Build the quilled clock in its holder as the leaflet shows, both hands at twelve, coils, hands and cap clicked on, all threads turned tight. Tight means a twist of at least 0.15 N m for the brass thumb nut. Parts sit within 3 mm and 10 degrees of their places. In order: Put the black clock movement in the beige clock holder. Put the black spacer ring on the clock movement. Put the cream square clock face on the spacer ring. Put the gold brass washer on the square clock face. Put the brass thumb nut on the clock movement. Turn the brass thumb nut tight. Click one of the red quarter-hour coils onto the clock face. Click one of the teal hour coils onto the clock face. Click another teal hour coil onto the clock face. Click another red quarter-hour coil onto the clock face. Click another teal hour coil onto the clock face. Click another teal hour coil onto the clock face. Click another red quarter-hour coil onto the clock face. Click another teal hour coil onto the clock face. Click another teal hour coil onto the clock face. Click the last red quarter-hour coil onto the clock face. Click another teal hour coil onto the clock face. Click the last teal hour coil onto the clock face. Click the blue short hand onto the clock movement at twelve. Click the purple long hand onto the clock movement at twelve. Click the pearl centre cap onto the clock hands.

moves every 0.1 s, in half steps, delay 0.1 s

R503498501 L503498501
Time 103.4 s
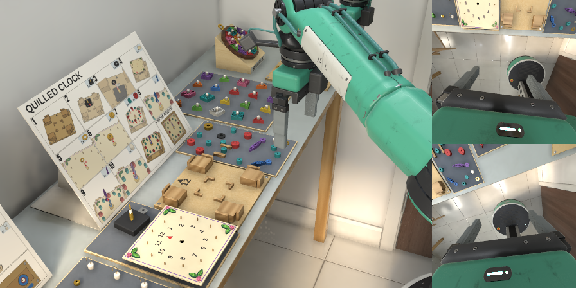C533 R573636545500600499554500584110e634592616 L530627452501600500554500584110e565592368

B501503501
B502512503
B504524507
B506535510
B507544513
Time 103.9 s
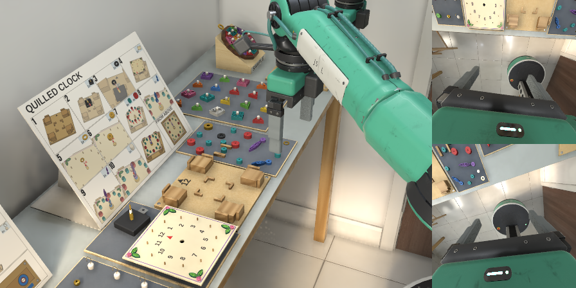C533 R566636536500600499553501585110e625592607 L524627442501600500553500585110e561592359

B508553515
B509557516
B510561518
B510561518
B510560517
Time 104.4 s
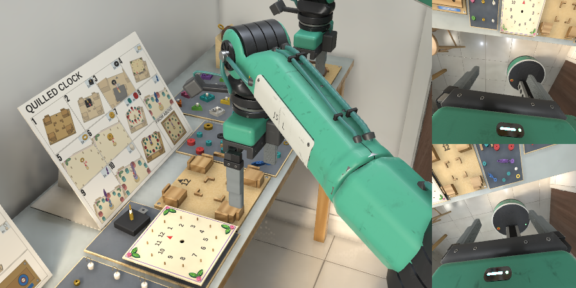C533 R541636504501600500547500588110e596592579 L505628407501600500547500588110e548592327

B509557516
B508550515
B507541513
B505531509
B503521506
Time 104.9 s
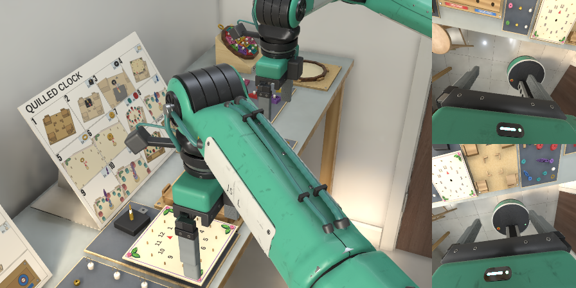C533 R522636477501600500542500591110e574592556 L492628379501600500542499591110e539591301

hold
hold
hold
hold
hold
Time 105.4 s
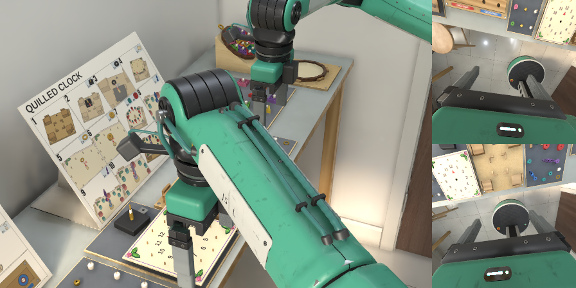C533 R522636476500600499542500591110e572592553 L492627377501600500542500591110e538591299

hold
hold
hold
hold
hold
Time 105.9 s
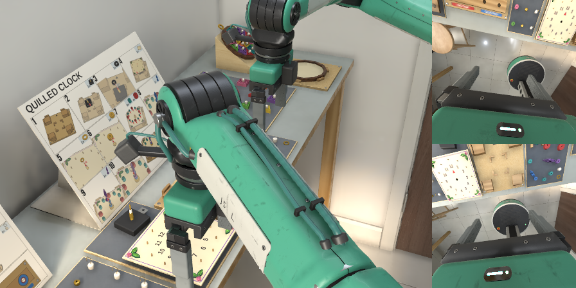C533 R521636475501600500542500591110e572592553 L492627377501600500542500591110e538591299

R504502516 L494506519500500500460
R505508538 L485514541500502500460e470482529
R506516566 L474524569500502500466
R506520584500500500460 L463534588500504500500
R507522590500500500460 L460536596e435470575
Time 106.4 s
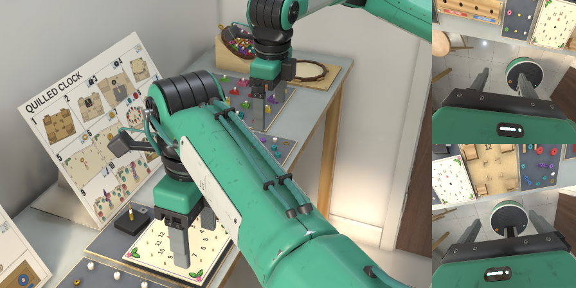C533 R522639488500600500542500591110e579595562 L485633390502600500544500590068e529584309

R509522589500500500460 L459536596501504502500
R509520585500500500461 L459538596502506504500
R508520588 L459538596501506502500
R508520592e550516538 L459538598501506502500
R508522592e551512535 L458536599
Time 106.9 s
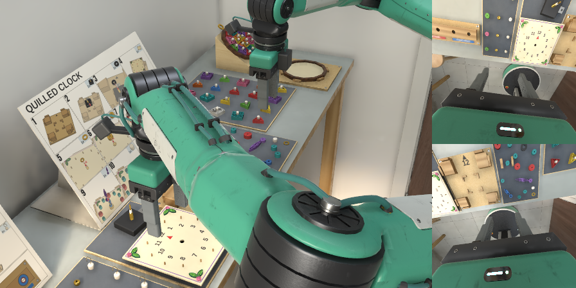C533 R523646513501600499542501591050e593601575 L473645417501600499548500588068e512580333

R509522589 L457536597501504502500
R508520588 L459536596501506502500e459506603
R506520589 L459538596504506503500e464512607
R506520589501502502500 L458536595502506504500e468522605
R507522586 L458540595501504502500e471530608
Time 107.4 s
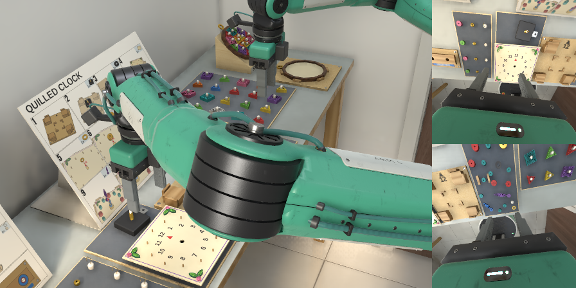C533 R524652538500600499542501591050e607606583 L461656444501600499552500585068e501582362

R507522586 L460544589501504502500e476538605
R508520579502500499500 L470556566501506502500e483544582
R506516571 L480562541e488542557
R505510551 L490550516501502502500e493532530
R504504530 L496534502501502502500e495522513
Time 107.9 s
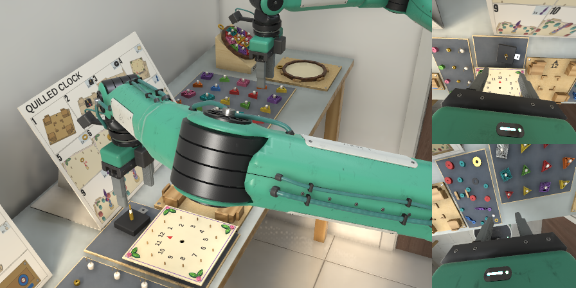C533 R525658559500600499543500591050e615609586 L454671460501600499555500583068e497592381

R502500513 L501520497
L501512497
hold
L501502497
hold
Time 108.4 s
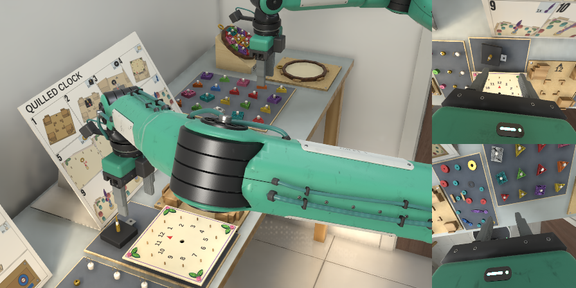C533 R525658561500600500543500590050e616609586 L454675460500600499556500583068e497593381

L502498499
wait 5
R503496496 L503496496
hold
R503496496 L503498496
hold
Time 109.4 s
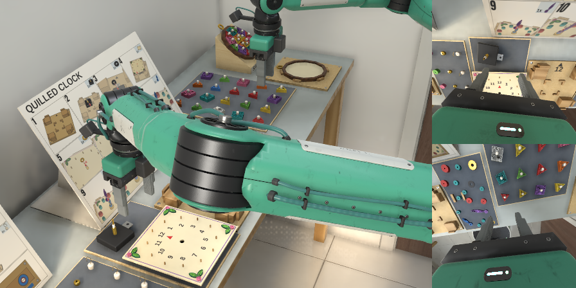C533 R526658561500600500543500590050e616609586 L454675460500600499556500583068e497593381

hold
L492500484
L483500470502502499500
L475502459
L472504453e499506480
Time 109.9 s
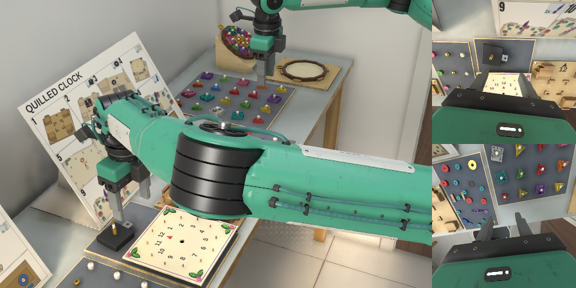C533 R526658561500600500543500590050e616609586 L450675455500600500557500582068e496595377

L480502463e499504489
L487500478500502500500
L495500489
L500498496
hold
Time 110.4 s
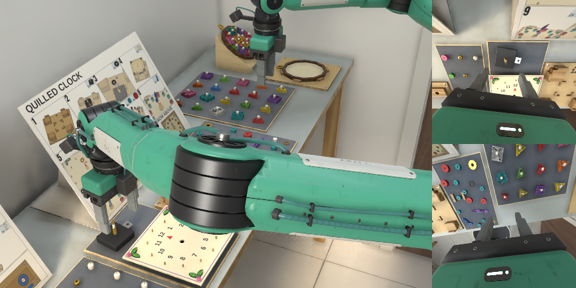C533 R526658561500600500543500590050e616609586 L447676449501600500557499582068e496595374

hold
hold
L500510500
L501526502498500501500
L503538501
L502544499
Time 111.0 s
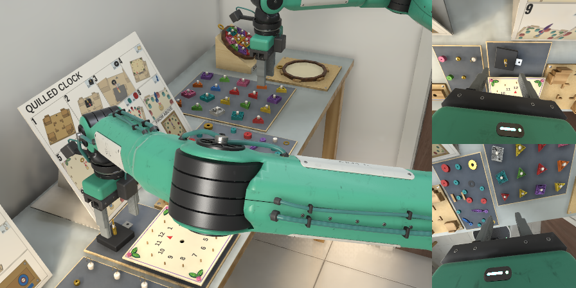C533 R526658561500600500543500590050e616609586 L447681450501600499557500582068e496598375

L501540497
L501530497
L502518499
L502510499e499504512
L502504499
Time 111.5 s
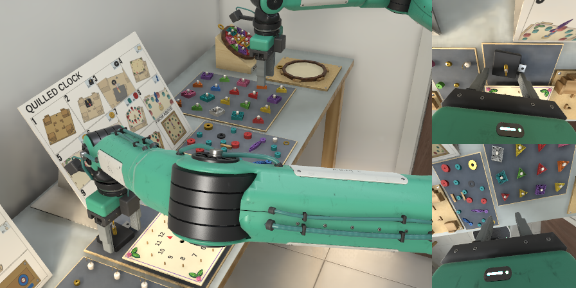C533 R526658561500600500543500590050e616609586 L447689449501600499557500582068e495602376

hold
L501500497
L501500497500500500460
L502498499500500500460
L502498499500500500460
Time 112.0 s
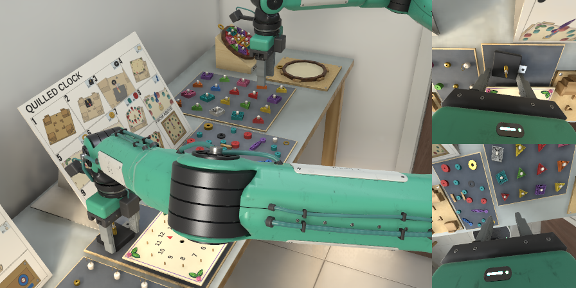C533 R526658561500600500543500590050e616609586 L447690450501600499557500582055e495602377

L501498497500500500490
L501498497500500500490
L502498499501500502490
hold
L501496497500500500500
L501496497
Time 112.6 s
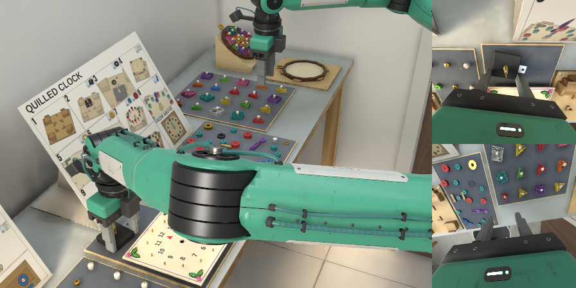C533 R526658561500600500543500590050e616609586 L447690449500600499557500582055e495602376

L502498499
hold
hold
L504486498
L504474498
L501466497
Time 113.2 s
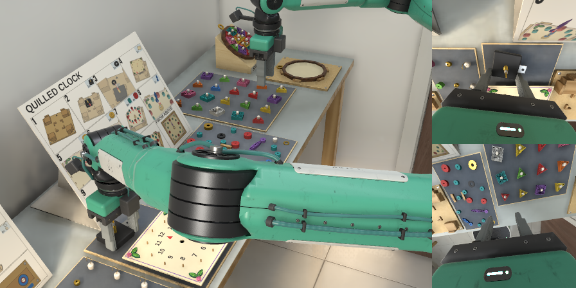C533 R526658561500600500543500590050e616609586 L447687449500600499557501582055e495600376

L503464501500498500500
L515462513500488500500
L535462530500476500500
L558474554500456500500e506472535
L576486572502436499500e507470550
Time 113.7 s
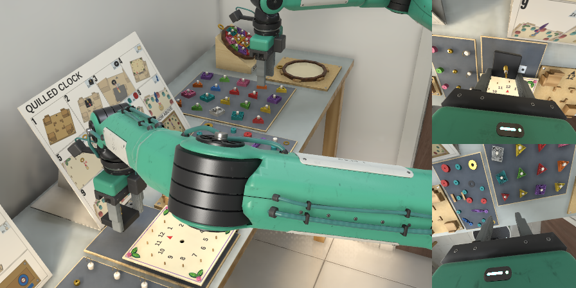C533 R526658560500600500543500590050e616609586 L454678456500600499540501592055e496594378

L585494581502426499500e508476561
L587496580500424500500e511478566
L587500582500422500500e513482572
L586498583503422501500e517482574
L587498580503422501500e520482577
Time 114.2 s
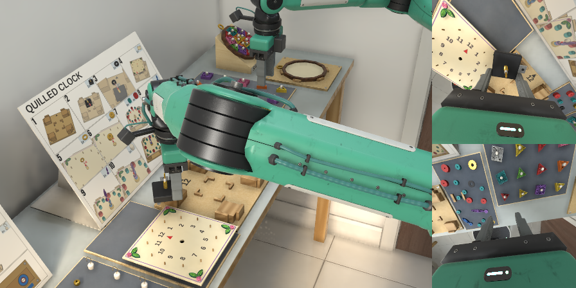C533 R526658561500600500543500590050e616609586 L477678480500600500468501595055e500586396

L585500576500422500500e524486580
L573512566500422500500e526492579
L555524553502426499500e522502567
L531528527502440499500
L509528504502456499500
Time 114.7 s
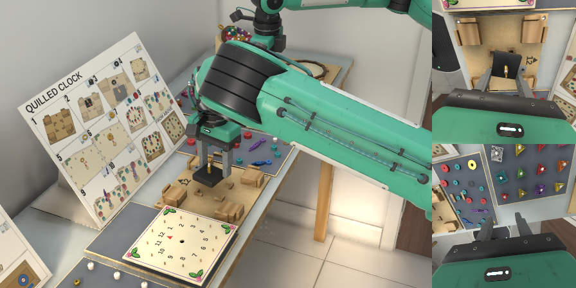C533 R526658561500600500543500590050e616609586 L494682496501600499415501552055e506584414

L501520497503476501500
L501512497501492502500
L503506496
hold
hold
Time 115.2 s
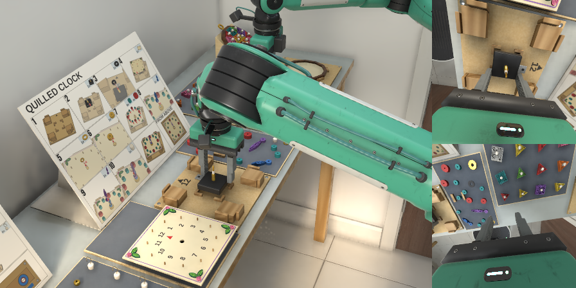C533 R526658561500600500543500590050e616609586 L495686496500600499409500542055e506585415

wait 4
L501500497
L503502496
L503502496
L503502496
L501506497
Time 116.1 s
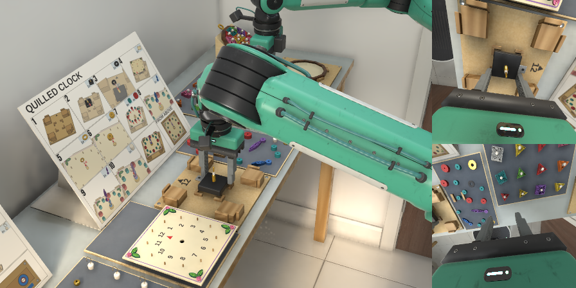C533 R526658561500600500543500590050e616609586 L495687496500600499409500542055e506585415

L501508497
hold
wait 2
L501500497
L501504497
hold
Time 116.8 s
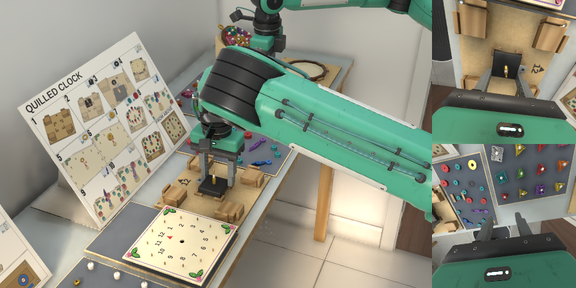C533 R526658561500600500543500590050e616609586 L495689496500600500409500542055e506587415

L501500497500500500511
hold
hold
hold
hold
hold
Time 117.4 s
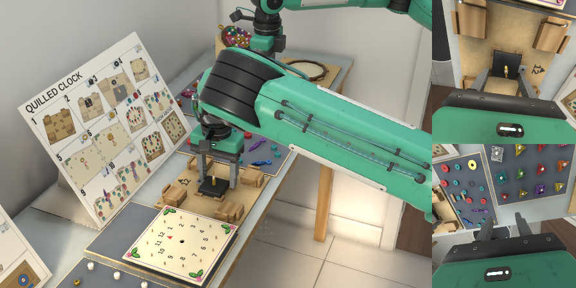C533 R526658561500600500543500590050e616609586 L495689496500600499409501542066e506587415

L501478497
L501454497e506476495
L503424492e508460485
L505410479502500504500e509446469
L508436445509500518500e513428445
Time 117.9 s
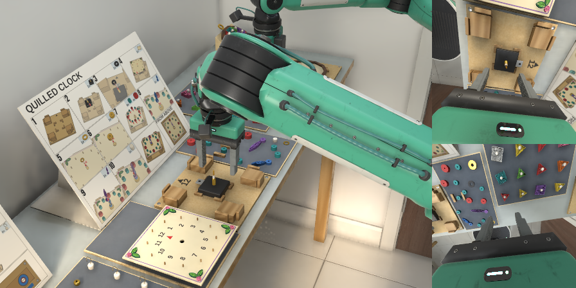C533 R526658561500600500543500590050e616609586 L495675494499600500410499543066e508577411

L514472420512500528500e514426430
L513490440510500520500e494480438
L507496479e467542456
Le457574468
Le459582471
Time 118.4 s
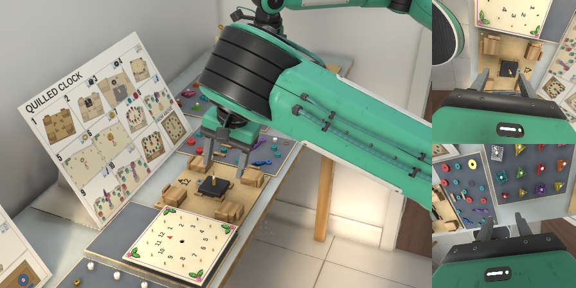C533 R526658561500600500543500590050e616609586 L497671483485599507411484542066e504575395

Le464584473
Le470584479
Le474586484
Le479588484
Le484590490
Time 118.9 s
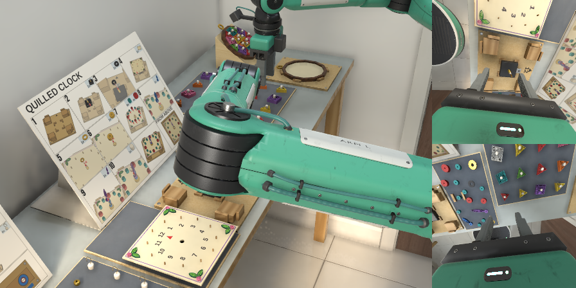C533 R526658561500600500543500590050e616609586 L497671483485599507411484542066e496598388

L502500499e489588496
Re495502498 Le493590499
Re495500498 Le498592501
Le503588505
Le508590512
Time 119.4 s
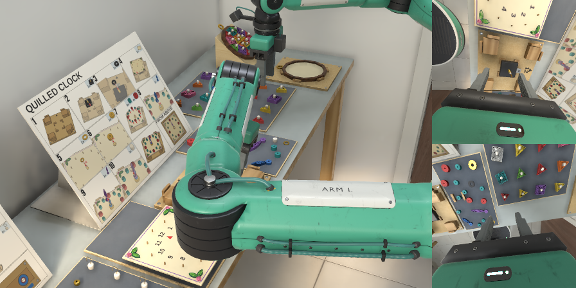C533 R526658561500600500543500590050e616609586 L497671483485599507411484542066e495622387

Le512590512
L501502488504500507460e513580500
L505506451513500531460e506552441
R497498495500502500478 L510508412525500555460
R481506485500504500500 L514504397529500564471
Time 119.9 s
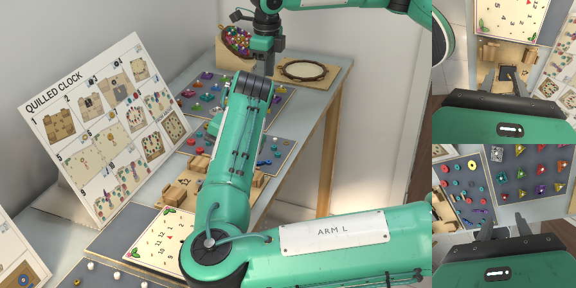C533 R525658561500600500543500590036e615609586 L498672473463592516417460539023e497640375

R462516477500508500500 L515506399529500564500e528550377
R437530469500516500500 L514510406529502564500e549578382
R423538462501520502500 L515512410528500560500e565586383
R428536462501516502500 L515516426523498551500e571582400
R439532468501514502500 L515524445520500544500e576576415
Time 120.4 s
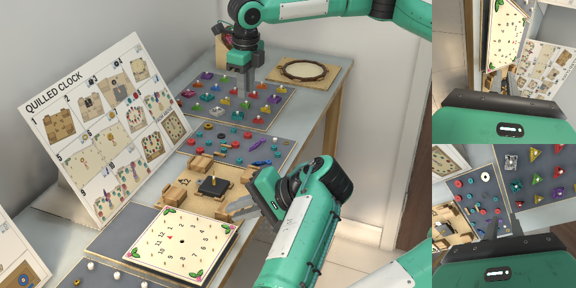C533 R509666552500600499555501584028e599612579 L502675447422551536454414521012e511658342

R446530473501514502500 L516528456518500540500e584574422
R458532478498512501500 L515528463516500537500e590572433
R475530486498510501500 L510528475512500530500e588566452
R485530492501510502500 L505528488511500526500e588566465
R488530495501510502500 L504526491512500523500e599568471
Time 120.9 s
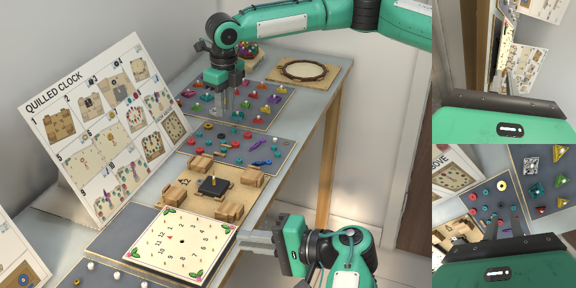C533 R498675547500600499564501577028e589616573 L505682439411519542483402508012e535677326

R487530493500508500500 L506526490512500523500e619572474
R492530493500510500500 L499518494508498521500e610564488
R498530496499514503500 L484508504505498515500e576548505
R501524502499510503500 L480500510504500509500e542532513
R501516502500504500500 L486500507503500505500e523520511
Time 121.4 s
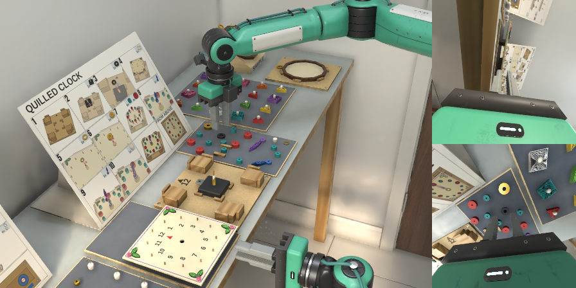C533 R496684546499600498571502570028e587620571 L503686439409501542499400501012e558691324

R502508499 L492500502e515514508
L496498500500500500500e514510506
Le512508505
R502498499
hold
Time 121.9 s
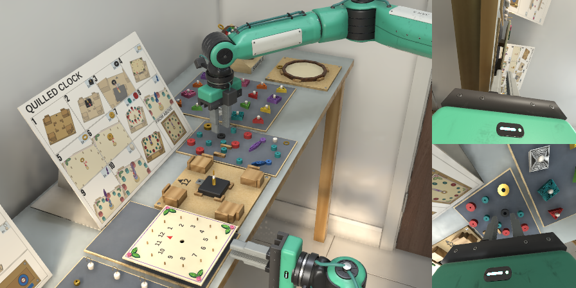C533 R496685546499600498572501570028e587621571 L501686439409501542500400500012e562694325

hold
hold
hold
R503498501 L503500501
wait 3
R504504503
R505508506
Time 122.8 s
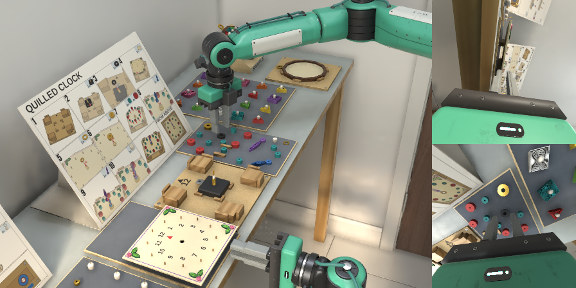C533 R496686546499600498572501570028e587621571 L501686439409501542499400500012e562694325

R504516504
R503520501
R500518500
R500512500501500502500
R502506499
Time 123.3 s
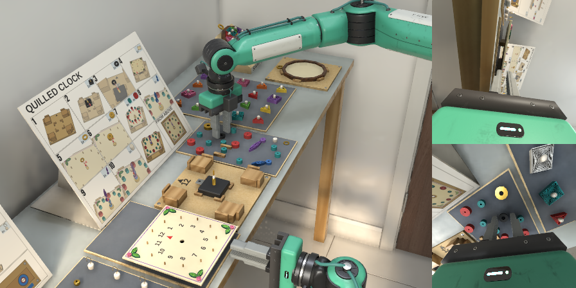C533 R496690547499600499572502570028e587624571 L501686439409501542499400500012e562694325

R502502499
hold
hold
R502498499500500500472
hold
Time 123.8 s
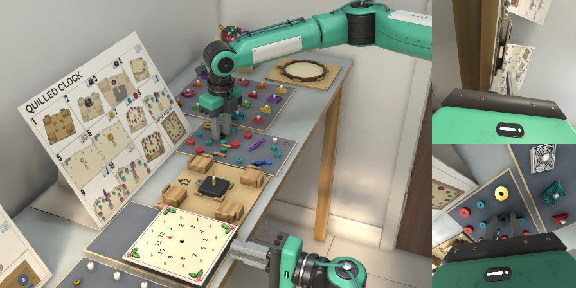C533 R496691547499600499572502570021e587624571 L501686439409501542499400500012e562694325

hold
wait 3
R502478499
R502456499
R502436495500498500500e498464501
R502424486500496500500
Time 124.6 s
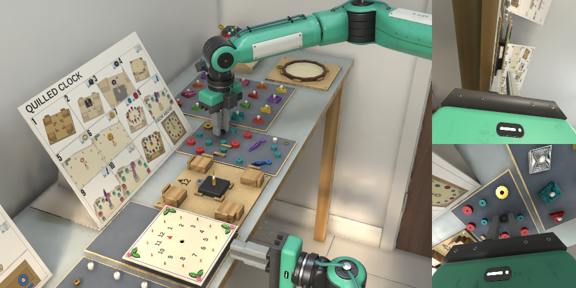C533 R496685547499600499572502570021e587619572 L501686439409501542499400500012e562694325

R500418460500490500500
R497424432500486500500
R494450407502486499500
R491478393502484499500
R490496386500484500500e452492457
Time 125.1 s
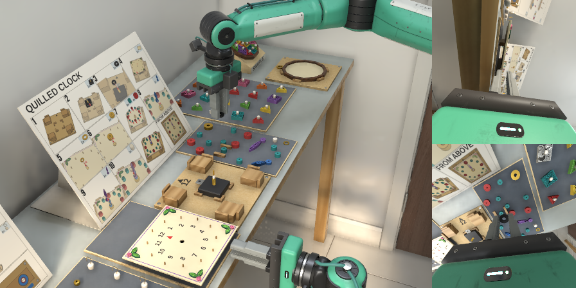C533 R495667529499600500563501577021e581613566 L501686439409501542500400500012e562695325

R492500385498484501500
R494498385498484501500 L503498501
R494500389500484500500
R493508401500484500500
R496518419500484500500e463506453
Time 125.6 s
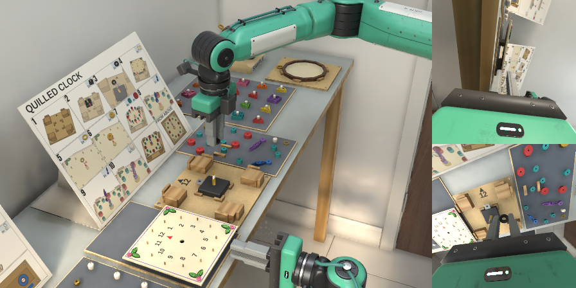C533 R493668498499600499551501586021e568613553 L501686439409501542499400500012e562694325

R498524456500486500500
R501524488498490501500
R504522503
R502514504
R503506501
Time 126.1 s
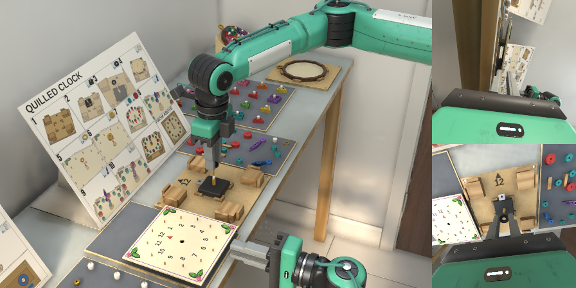C533 R492674490499600499542502591021e566616550 L501686440409501542499400500012e562694325

hold
hold
hold
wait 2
R503504501
R502510499503500501500
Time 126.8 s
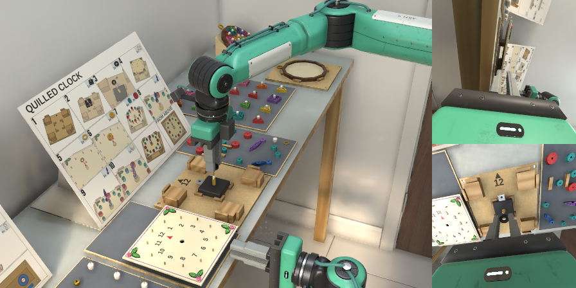C533 R492675490499600499542501591021e566616550 L501686439409501542499400500012e562694325

R502516499
R502520499
R503520501
R503518501
R503514501
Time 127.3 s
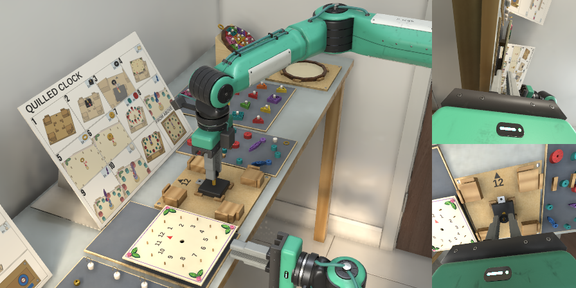C533 R492681490499600500542500591021e565619549 L501686439409501542499400500012e562694325

R503512501
R501518502
R501524502
R502518499
R502508499
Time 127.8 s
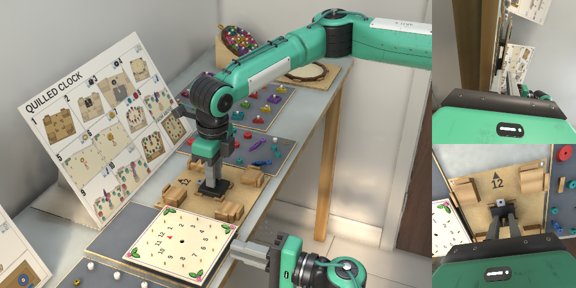C533 R492686490499600500543501590021e565622549 L501686439409501542499400500012e562694325

hold
hold
R503500501
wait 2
R503500501500500500510
R503500501500500500505
hold
